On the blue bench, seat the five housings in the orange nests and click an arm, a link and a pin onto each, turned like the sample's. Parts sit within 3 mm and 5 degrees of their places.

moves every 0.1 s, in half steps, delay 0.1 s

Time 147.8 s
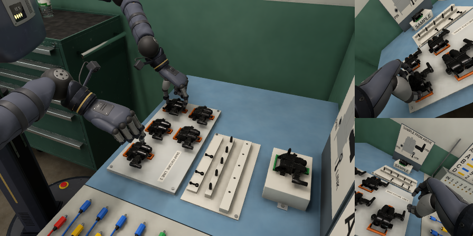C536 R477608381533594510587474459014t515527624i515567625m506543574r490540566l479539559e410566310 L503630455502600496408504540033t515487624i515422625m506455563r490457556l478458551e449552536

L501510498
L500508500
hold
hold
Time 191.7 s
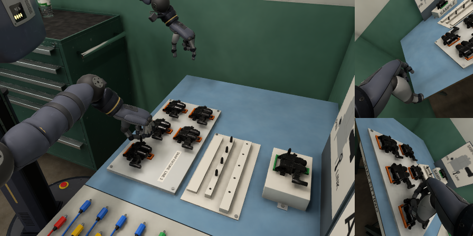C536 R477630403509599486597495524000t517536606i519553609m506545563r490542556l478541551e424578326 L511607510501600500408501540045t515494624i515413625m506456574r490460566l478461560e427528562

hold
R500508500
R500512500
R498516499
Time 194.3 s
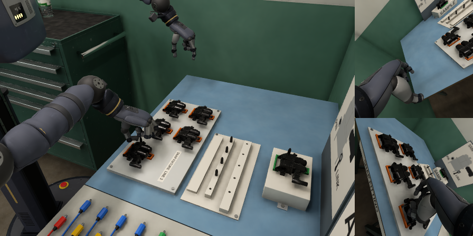C536 R480626402509599486597495524008t517531606i518564608m506543573r490539563l478539558e426575325 L511607511501600500408501540045t515494624i515413625m506456574r490460566l478461560e427528562

R588478449i500499500r500500502l501500502
R603492437499500502500l500500501
R606496437r500501501
R606498437498500499500r500501501e526468494
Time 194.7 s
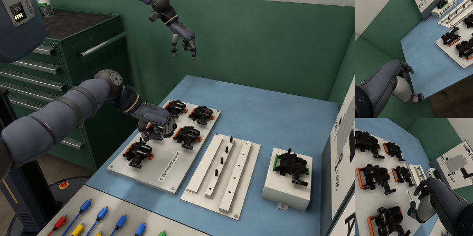C536 R500623390508599486597496524008t518531606i518564608m506543574r490540565l479539560e430568322 L511607510501600500408501540045t515494624i515413625m506456574r490460566l478461560e427528562

R606498437498500499500
R604500435
R601504440498500499500
R580518450
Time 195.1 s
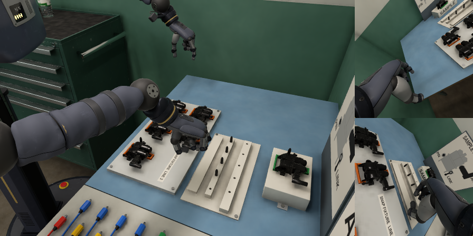C536 R520623378507599485597496524008t518531606i518563608m506543574r490540566l479539560e437563323 L511607510501600500408501540045t515494624i515413625m506456574r490460566l478461560e427528562

R554528467
R526522484
R508508496
hold
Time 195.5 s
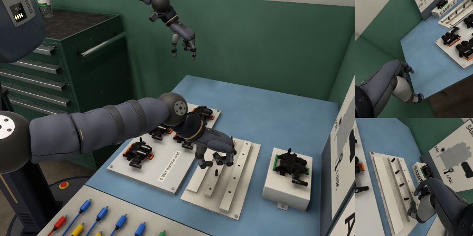C536 R530627372508598484597496524008t518531606i518563608m506543574r490540566l479539560e439564326 L511607510501600500408501540045t515494624i515413625m506456574r490460566l478461560e427528562

hold
hold
hold
R502512501
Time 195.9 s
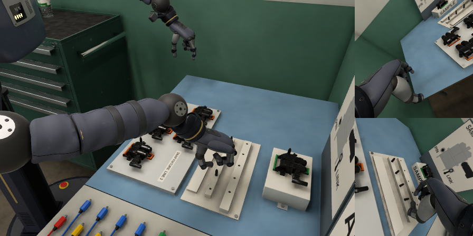C536 R530627372508598484597496524008t518531606i518563608m506543574r490540566l479539560e439564326 L511607510501600500408501540045t515494624i515413625m506456574r490460566l478461560e427528562

R505522503499500502500
R505526503
R506524502
R502522501
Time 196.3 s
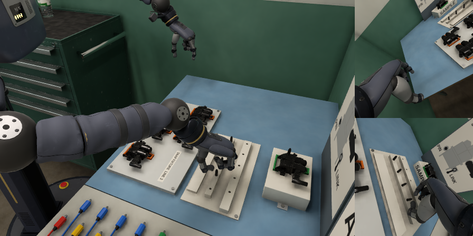C536 R531632372507598484597497524008t518531606i518563608m506543574r490540566l479539560e440566328 L511607511501600500408501540045t515494624i515413625m506456574r490460566l478461560e427528562

R500516500
R500510500
hold
hold
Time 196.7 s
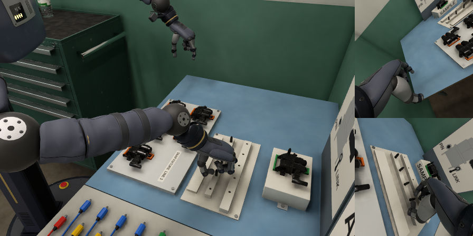C536 R531634372507598484597497524008t518531606i518563608m506543574r490540566l479539560e440567329 L511607510501600500408501540045t515494624i515413625m506456574r490460566l478461560e427528562

Rt500504500i500496500
Ri500495500
R498500499t500504500i501495500
Ri501495500
Ri501495500
